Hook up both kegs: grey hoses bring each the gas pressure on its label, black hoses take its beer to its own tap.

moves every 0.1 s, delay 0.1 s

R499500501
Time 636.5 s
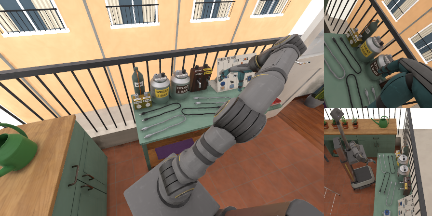C547 R584582366500600500440500580081t513490603i518589604m503590605e549556294

B502496495
B506487483
R500500502 B511473466
B516460450
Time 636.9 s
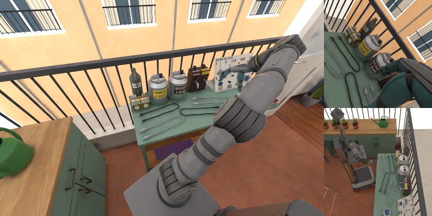C547 R584582367500600500440500580081t513490603i518589604m503590605e548556294

B519451438
B520446431
B521444429
B520447432
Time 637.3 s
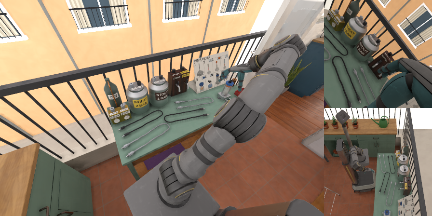C547 R584582366500600500440500580081t513490603i518589604m503590605e547556292

B518454441
B514464454
B510476470
B504490486
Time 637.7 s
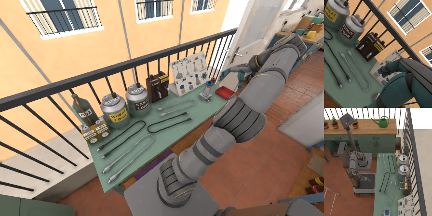C547 R584582366500600500440500580081t513490603i518589604m503590605e547556293

hold
hold
hold
hold
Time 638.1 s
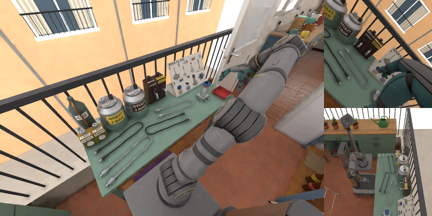C547 R584582366500600500440500580081t513490603i518589604m503590605e549556294

hold
R497501501499500500500
R485506502493500501500t500506501i500494501m500494500
R470514504486500502500t500511501i500489501m500488500
R449523505478501503500t500511501i500488501m500488500
